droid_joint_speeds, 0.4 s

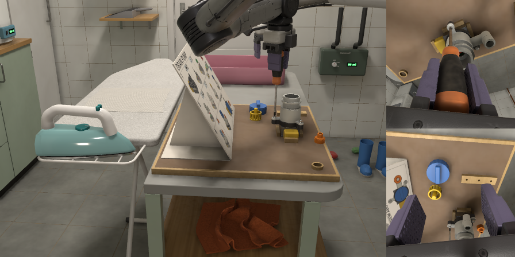R joints 60 41 -77 85 -112 81 75, 560 -259 218, 0 0 -100, -52 -85 0, 70. L joints 53 3 -81 95 54 -98 95, 388 -99 233, -1 0 -100, 15 -99 0, 29. Torso joints 600. Base. Camera -378 854 523, 72 -59 -38, -64 -77 -1

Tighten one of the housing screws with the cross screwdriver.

[0.00, 0.00, 0.00, 0.00, 0.00, 0.00, 0.00, 0.26, 0.30, 0.04, -0.33, 0.02, 0.27, 0.29, -1.97, 1.00, -0.001, 0.000, 0.000, 0.000]
